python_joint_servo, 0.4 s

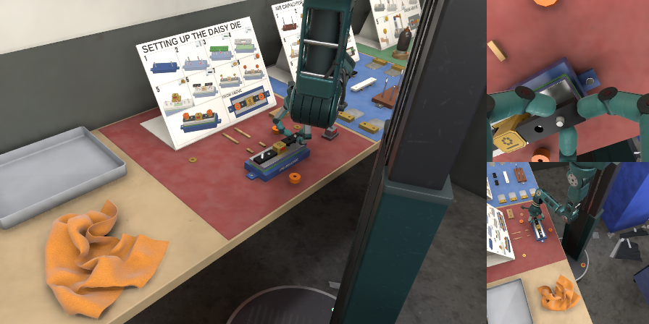R joints 94 -4 97 41 -97 90, 136 -266 46, 3 4 -100, -100 0 -3, 25, tips 0 -22 136, 17 10 135, -19 11 136. Torso joints 828. Base. Camera 24 685 656, 22 -78 -59, -96 -29 3
arm.servo_j([1.645, -0.066, 1.685, 0.724, -1.689, 1.571])
arm.gripper.move(0.025)
arm.move_thumb(0.000, -0.022, 0.136)
arm.move_index(0.017, 0.010, 0.135)
arm.move_middle(-0.019, 0.011, 0.136)
torso.move(0.828)
base.move(0.000, 0.000, 0.000)

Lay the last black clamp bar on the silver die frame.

arm.servo_j([1.646, -0.062, 1.644, 0.722, -1.662, 1.546])
arm.gripper.move(0.011)
arm.move_thumb(0.000, -0.015, 0.131)
arm.move_index(0.013, 0.008, 0.134)
arm.move_middle(-0.011, 0.003, 0.129)
